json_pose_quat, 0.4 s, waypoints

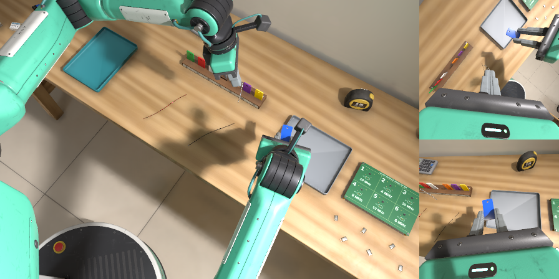R 705 229 137, 35 61 -71, 87 -49 0, 24. L 607 360 231, 26 -20 -95, -27 -95 12, 0. Camera 457 -87 975, 7 39 -92, 98 -20 0
{"right": {"position": [0.705, 0.229, 0.137], "rotation": [0.191, -0.799, -0.466, -0.328], "gripper": 0.024}, "left": {"position": [0.607, 0.360, 0.231], "rotation": [0.082, 0.978, -0.128, 0.143], "gripper": 0.000}}

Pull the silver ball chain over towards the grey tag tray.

{"right": {"position": [0.705, 0.228, 0.137], "rotation": [0.191, -0.799, -0.467, -0.329], "gripper": 0.000}, "left": {"position": [0.671, 0.311, 0.251], "rotation": [0.102, 0.919, -0.338, 0.175], "gripper": 0.001}}
